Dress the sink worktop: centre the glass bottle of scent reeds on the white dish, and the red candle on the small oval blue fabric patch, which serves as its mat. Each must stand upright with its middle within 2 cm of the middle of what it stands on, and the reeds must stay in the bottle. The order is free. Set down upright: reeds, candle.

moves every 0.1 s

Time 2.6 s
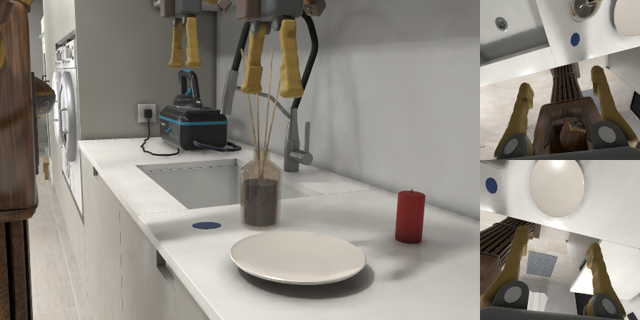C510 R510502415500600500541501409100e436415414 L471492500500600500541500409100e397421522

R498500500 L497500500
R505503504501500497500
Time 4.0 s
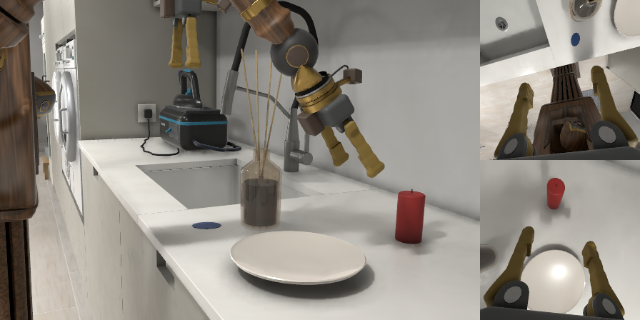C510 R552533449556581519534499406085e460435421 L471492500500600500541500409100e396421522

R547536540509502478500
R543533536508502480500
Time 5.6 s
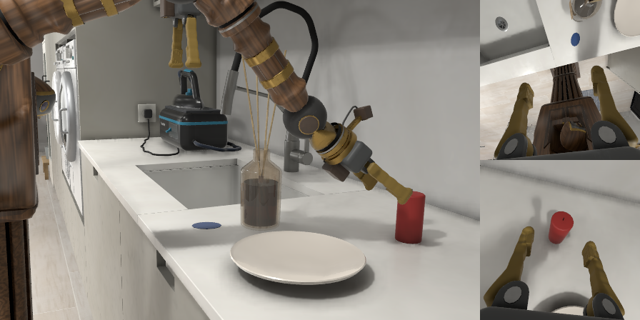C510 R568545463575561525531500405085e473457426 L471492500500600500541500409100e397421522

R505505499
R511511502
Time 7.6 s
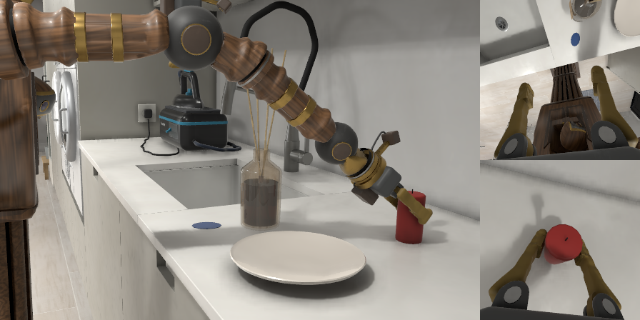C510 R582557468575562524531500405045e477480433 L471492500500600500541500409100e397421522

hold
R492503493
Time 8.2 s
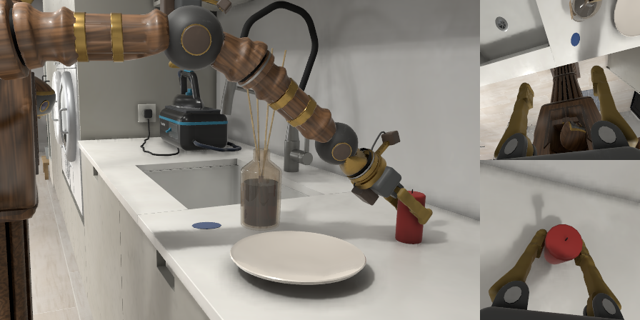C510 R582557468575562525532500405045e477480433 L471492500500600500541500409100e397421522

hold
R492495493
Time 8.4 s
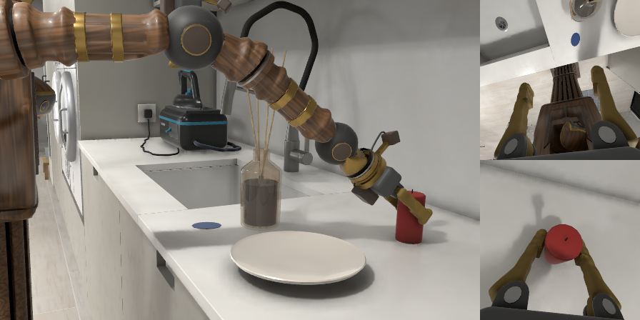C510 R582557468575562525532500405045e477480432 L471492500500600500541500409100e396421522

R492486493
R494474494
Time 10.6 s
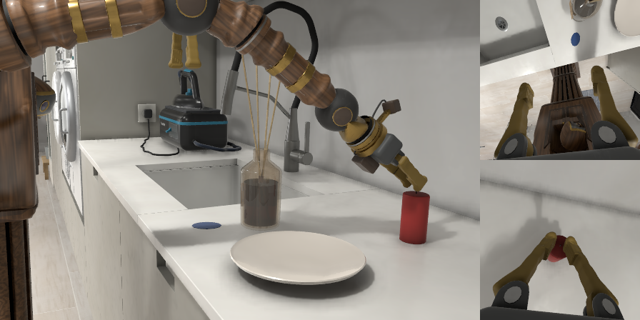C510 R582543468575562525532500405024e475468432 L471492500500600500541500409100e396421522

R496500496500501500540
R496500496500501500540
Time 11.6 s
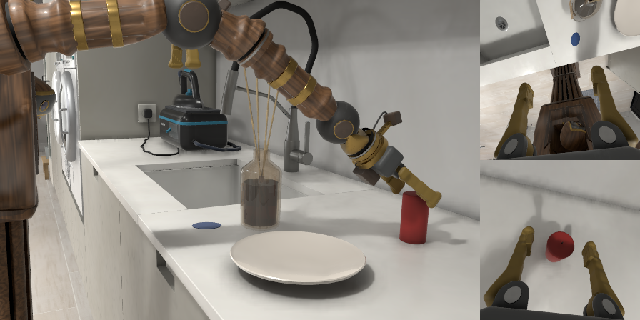C510 R583550467574562525531500405085e476472433 L471492500500600500541500409100e396421522

R497534493
R495527493
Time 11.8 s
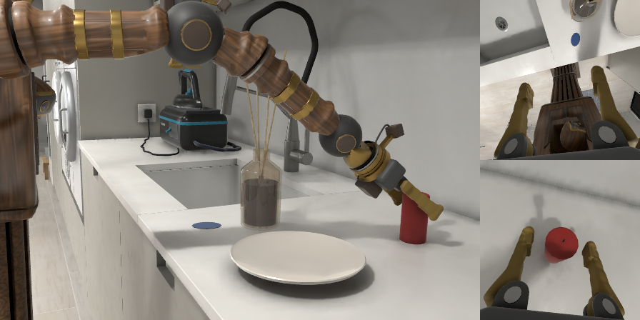C510 R584555467574562525532500405085e477478432 L471492500500600500541500409100e396421522

R493518493
hold
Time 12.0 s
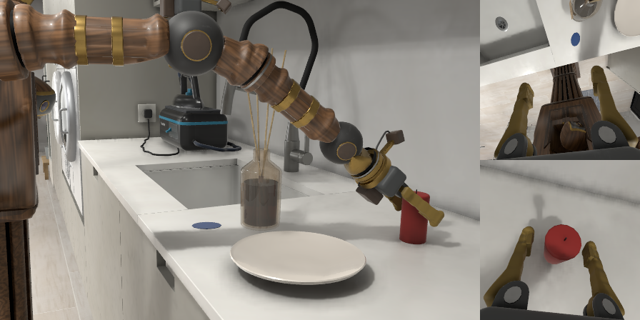C510 R584557467575562525532500405085e477482432 L471492500500600500541500409100e396421522

hold
R490505493499500502460
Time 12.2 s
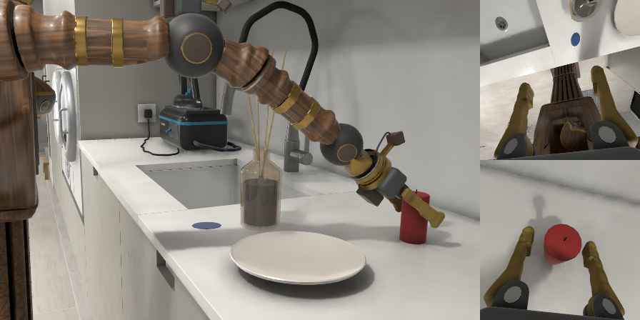C510 R584557467575561525532500405085e477483432 L471492500500600500541500409100e396421522

R490505493499500502460
R489505493499500502460
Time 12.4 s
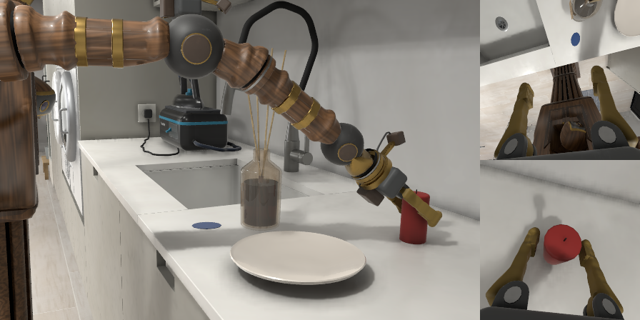C510 R585557467575562525532500405058e477483432 L471492500500600500541500409100e396421522

R489505493499501502460
R489505493499501501460
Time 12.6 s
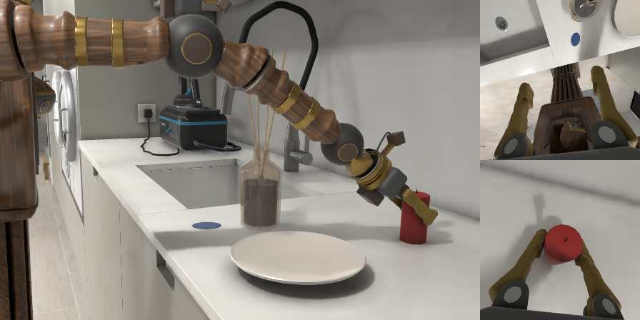C510 R584557467574562525532500405045e477483432 L471492500500600500541500409100e396421522

R489504493500501501490
R489504493500500501490
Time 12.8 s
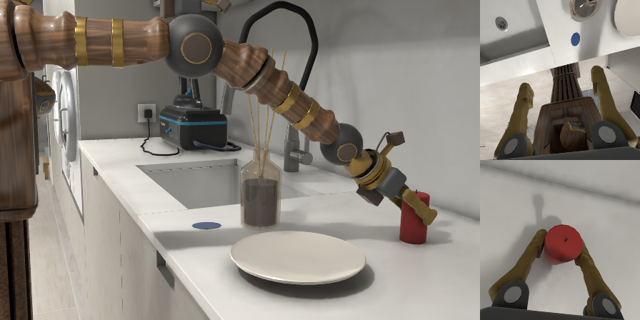C510 R584557467575562525532500405044e477483433 L471492500500600500541500409100e396421522

R489504492500500502490
hold
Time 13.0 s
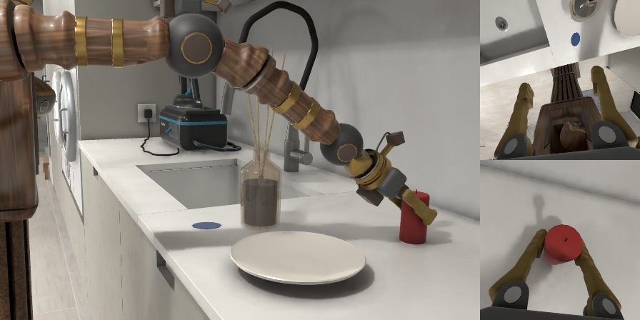C510 R584557467575562525532500405044e477483432 L471492500500600500541500409100e396421522

R490505493
hold
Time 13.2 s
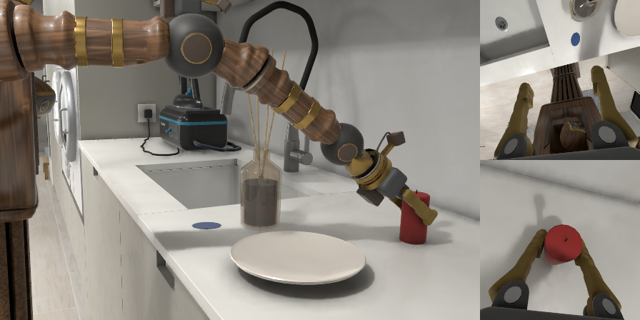C510 R584557467574562525532500405044e477483432 L471492500500600500541500409100e396421522

hold
hold
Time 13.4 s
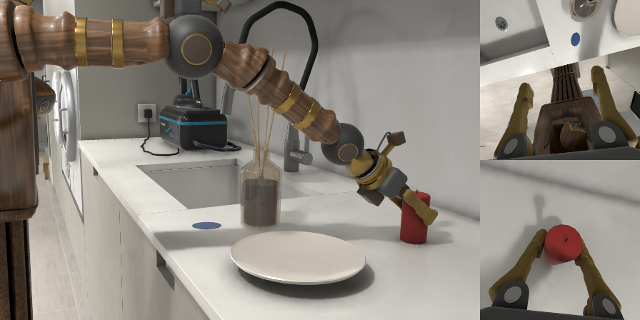C510 R585557467574562525532500405044e477483432 L471492500500600500541500409100e396421522

hold
hold
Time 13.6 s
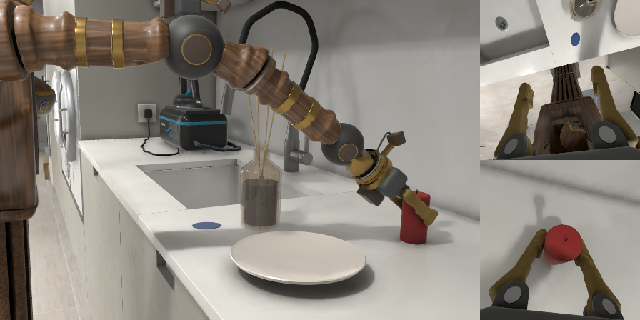C510 R585557467574562525532500405044e477483432 L471492500500600500541500409100e396421522

hold
hold
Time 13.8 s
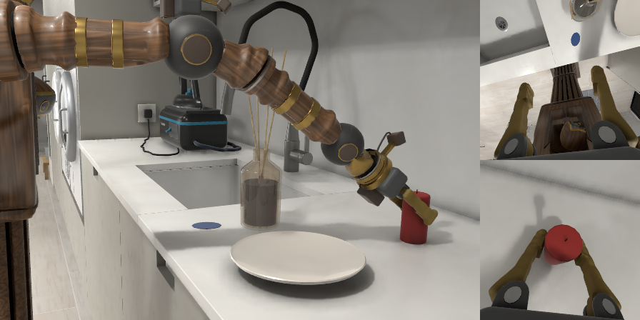C510 R585557467575562525532500405044e477483432 L471492500500600500541500409100e396421522

R489504493
hold
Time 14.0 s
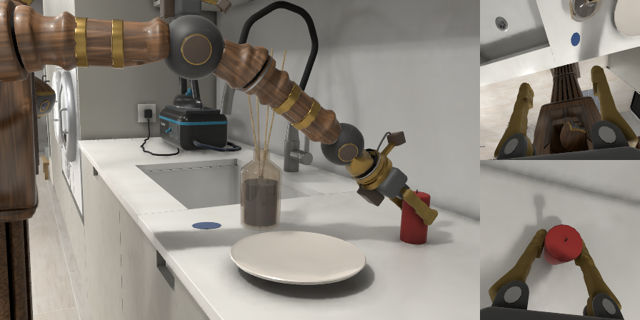C510 R585557467574562525532500405044e477483432 L471492500500600500541500409100e396421522

hold
R489497493
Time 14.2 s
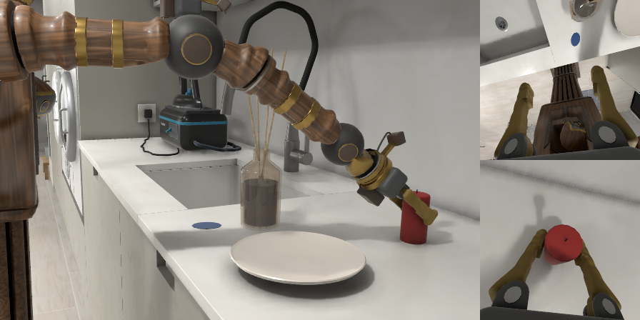C510 R585557467574562525532500405044e477483432 L471492500500600500541500409100e396421522

R490489493
R491478493
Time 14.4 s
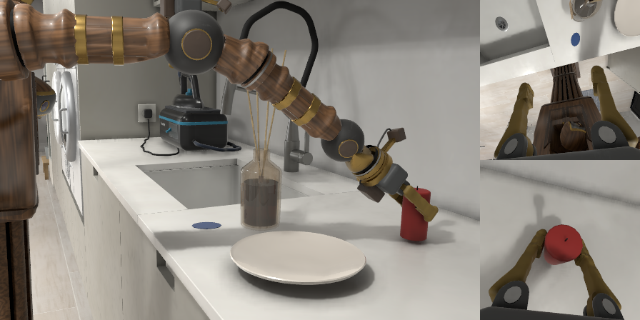C510 R585555467575562525532500405044e477482432 L471492500500600500541500409100e396421522

R491473494
R491471494
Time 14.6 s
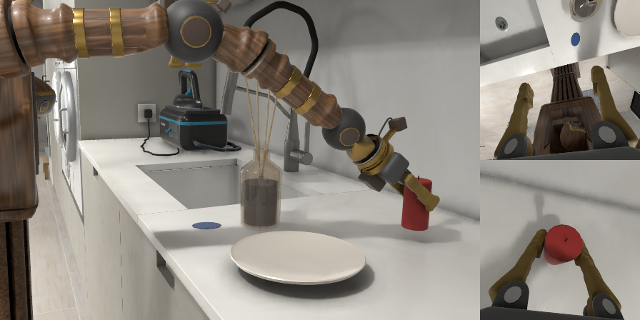C510 R585549467575562525532500405044e477477432 L471492500500600500541500409100e396421522

R491474495
R491484494
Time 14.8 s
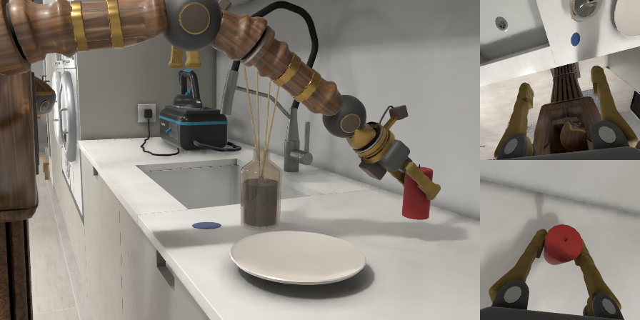C510 R585544467574562525532500405044e476473432 L471492500500600500541500409100e396421522

hold
hold
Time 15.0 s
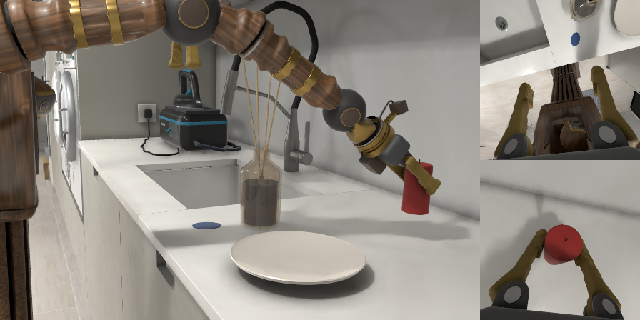C510 R584543467574562525532500405044e476471432 L471492500500600500541500409100e396421522

hold
hold
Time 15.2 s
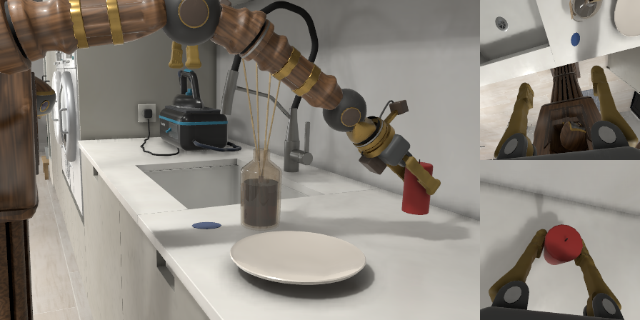C510 R585543467574562525532500405044e476471432 L471492500500600500541500409100e396421522

R485495493500501499500
R472492491
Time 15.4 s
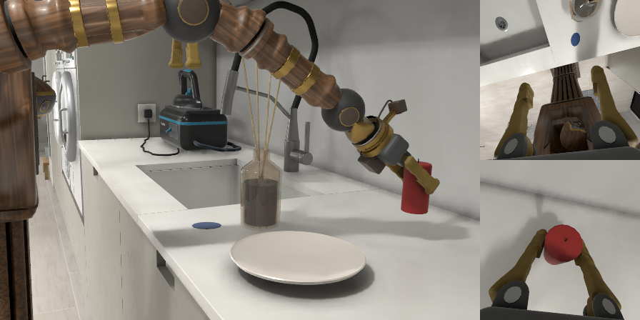C510 R583542467575562525532500405044e475470432 L471492500500600500541500409100e396421522

R454489488500502500500
R440488485500503501500
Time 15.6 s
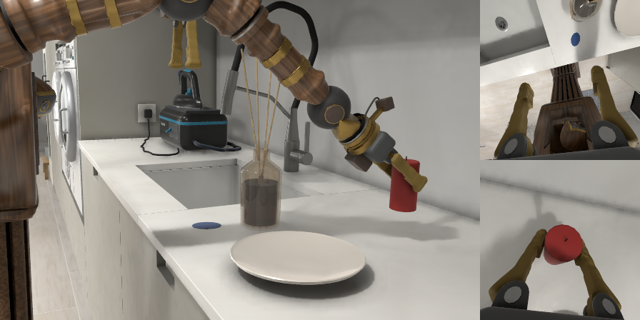C510 R576541466575562525531500405044e474462430 L471492500500600500541500409100e396421522

R434485483
R430486479500503500500
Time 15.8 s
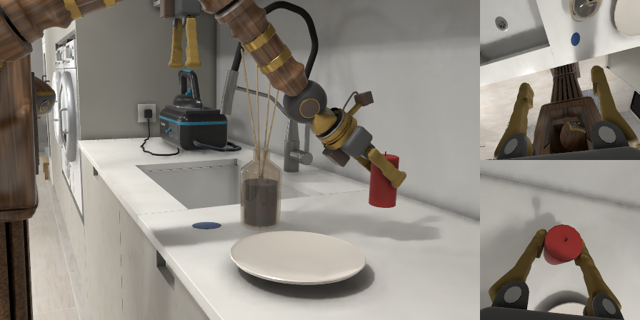C510 R565539463575561524529500404044e470453429 L471492500500600500541500409100e396421522

R430488474500503500500
R430490469
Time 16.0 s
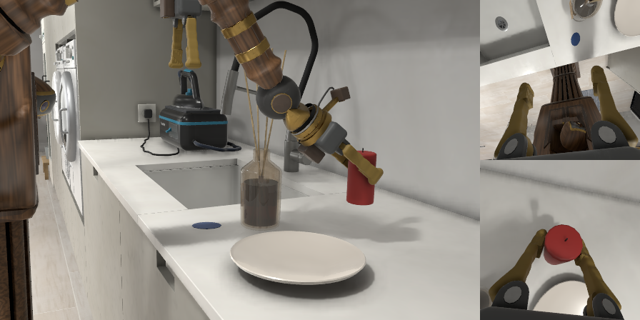C510 R554537460576561522528501404044e467444426 L471492500500600500541500409100e397421522

R431493466499502501500
R431496468499502501500
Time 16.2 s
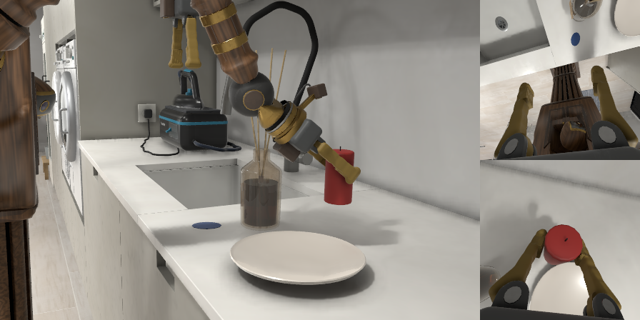C510 R543536455576561522527500404044e463438422 L471492500500600500541500409100e397421522

R430498481500503500500
R429499497500503500500e488488515
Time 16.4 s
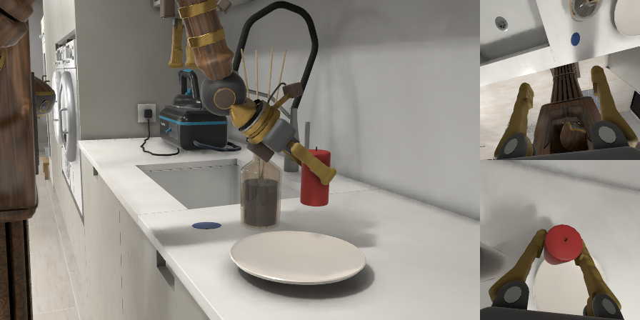C510 R532536452576561521526501403044e460434419 L471492500500600500541500409100e397421522

R430499516500503500500e487492534
R433499529499503500500e484495549
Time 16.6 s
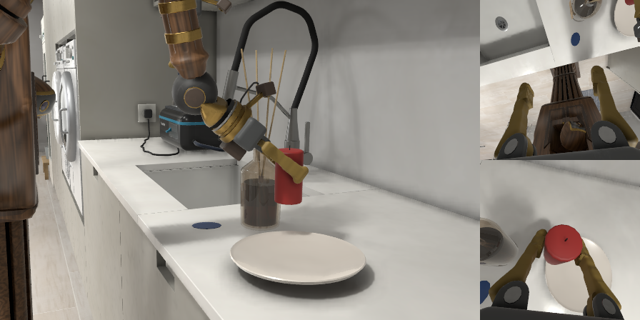C510 R522536455576561520524501403044e457431422 L471492500500600500541500409100e397421522

R436500539499503500500e481498559
R439500545499503500500
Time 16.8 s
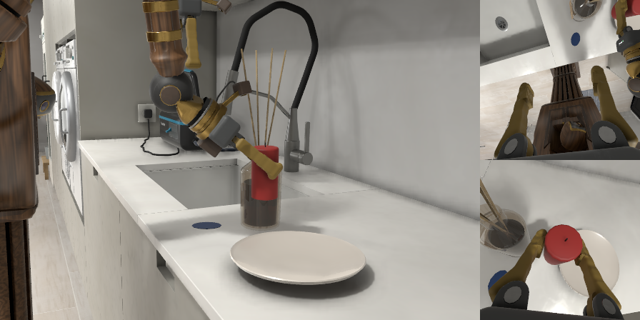C510 R512535461577561518522500403044e453429430 L471492500500600500541500409100e397421522

R441501548500503500500
R443503548500503500500
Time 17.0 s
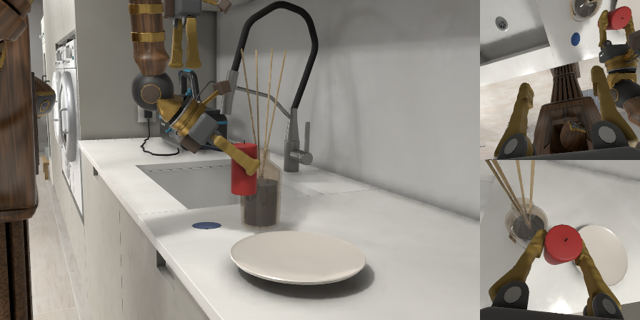C510 R503536469577561516521500402044e448428440 L471492500500600500541500409100e397421522

R446512545e483517553
R452523540500502500500e505530538
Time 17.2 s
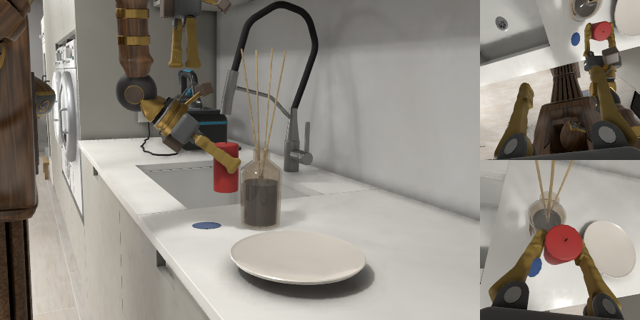C510 R495537477578561515519500402044e443428449 L471492500500600500541500409100e396421522

R464534530e525542526
R476541520e532549521
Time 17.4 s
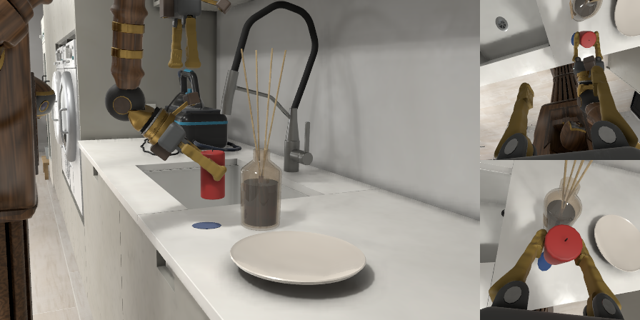C510 R489543482578561514518500402044e445433454 L471492500500600500541500409100e396421522

R486541511e534549514
R491536505e533546506
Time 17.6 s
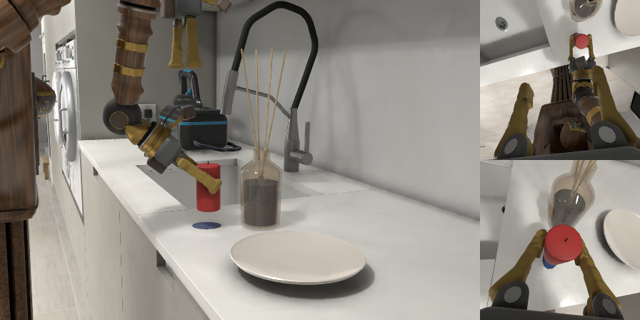C510 R487550484578561514518500402044e449441457 L471492500500600500541500409100e396421522

R495528501e527537502
R497520499e520528500
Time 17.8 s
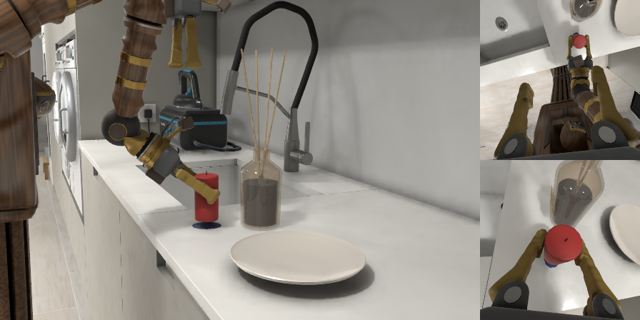C510 R487554484578561515519500402044e453447458 L471492500500600500541500409100e396421522

R498512499e512518500
Re508511499
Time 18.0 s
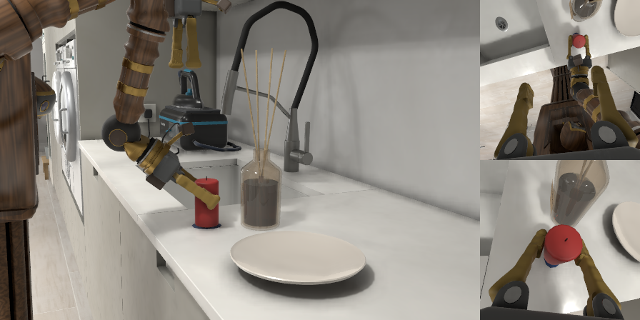C510 R487557484578561515519500402044e455450458 L471492500500600500541500409100e396421522

hold
hold
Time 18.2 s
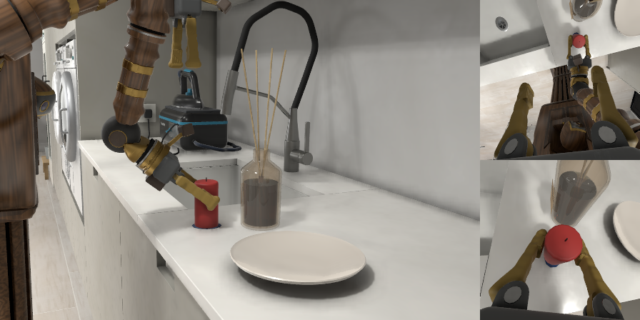C510 R487557484578561515519500402044e456450458 L471492500500600500541500409100e396421522

hold
R499498499500500500540
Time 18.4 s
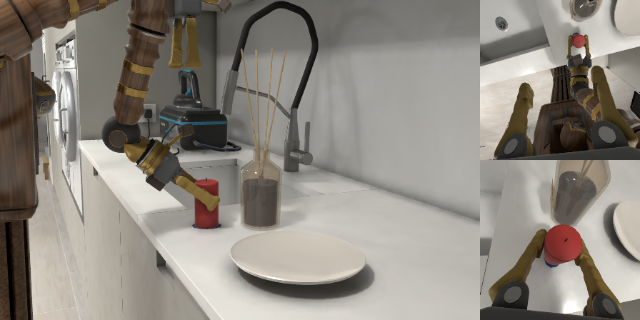C510 R487557484578561515519500402045e456450458 L471492500500600500541500409100e396421522

hold
R498498499
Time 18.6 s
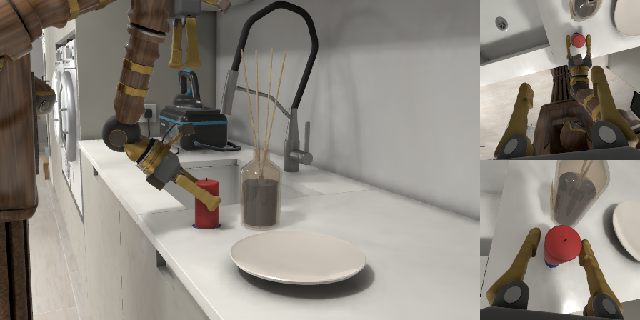C510 R487556484578561515519500402075e456450458 L471492500500600500541500409100e396421522

hold
hold
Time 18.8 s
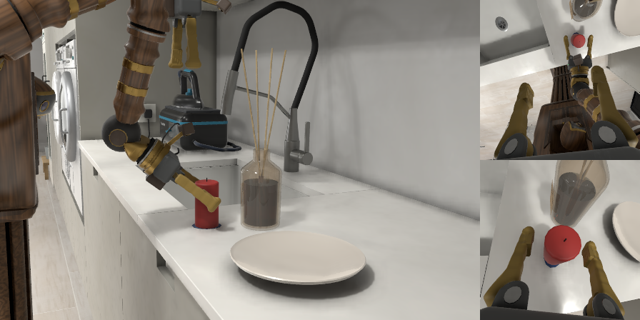C510 R487556484578561515519500402084e456450458 L471492500500600500541500409100e396421522

hold
hold
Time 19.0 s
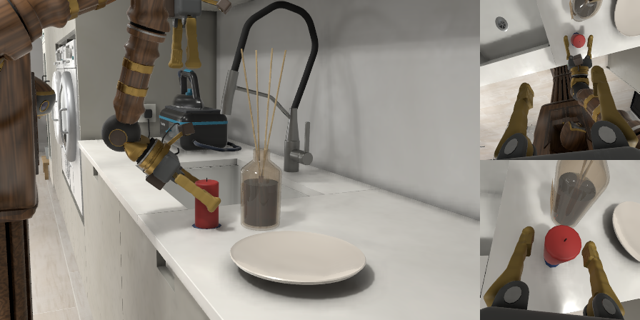C510 R487556484578561515519500402084e456450458 L471492500500600500541500409100e396421522

R488491497500500499493
R479481494
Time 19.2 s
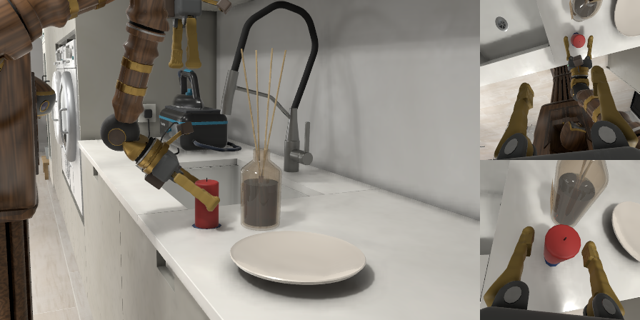C510 R486555484578561515519500402080e455449458 L471492500500600500541500409100e396421522

R473467491500498499500
R477458490500496500500
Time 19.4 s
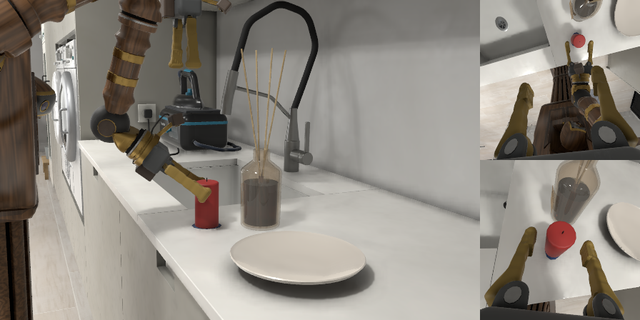C510 R481550483578561516520500402077e453446458 L471492500500600500541500409100e396421522

R496455490501490499500
R516457492501485498500
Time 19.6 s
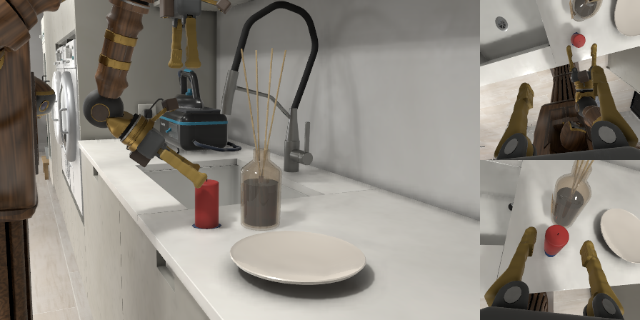C510 R481543481577561520525500403077e450438454 L471492500500600500541500409100e396421522

R534460492501480497500
R543462493501479497500
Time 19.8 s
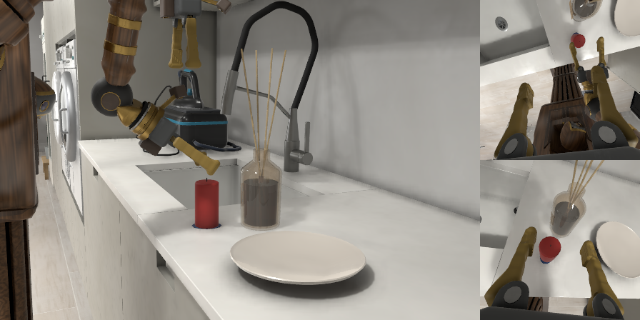C510 R487536480575559529536500407077e450432445 L471492500500600500541500409100e396421522

R541466493501481497500
R534472494501485498500
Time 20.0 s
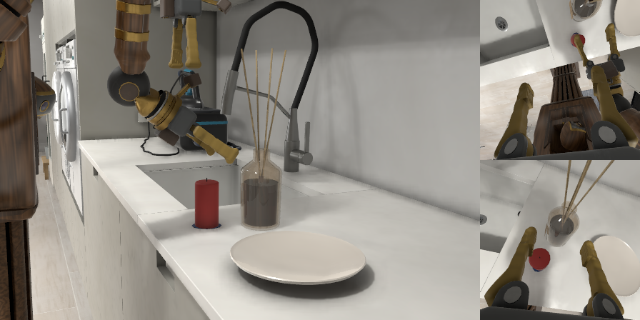C510 R494531479572558537546500411077e451428434 L471492500500600500541500409100e396421522

R522482496501490498500
R511490498
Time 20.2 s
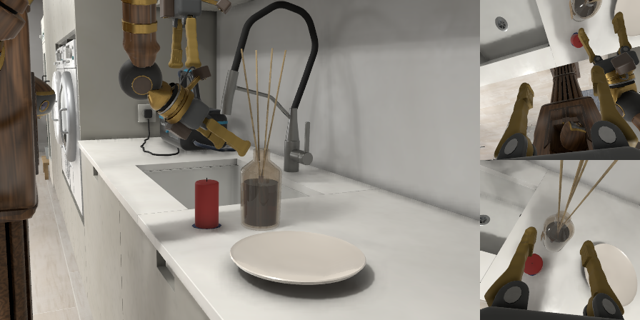C510 R498528479571557542551500414077e451426426 L471492500500600500541500409100e396421522

hold
R499498500500500500500
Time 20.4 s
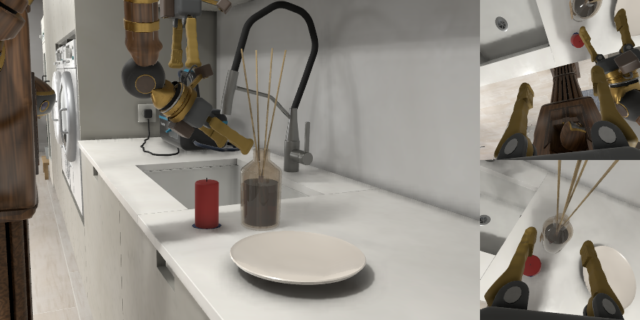C510 R498528479570557542551500414077e451426424 L471492500500600500541500409100e396421522

hold
hold
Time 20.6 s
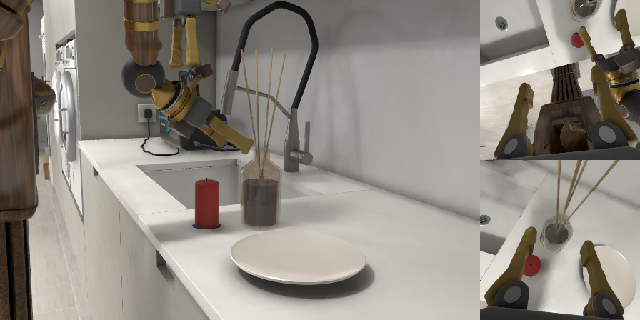C510 R498527479570557542551500414077e451426424 L471492500500600500541500409100e396421522

hold
R507502504
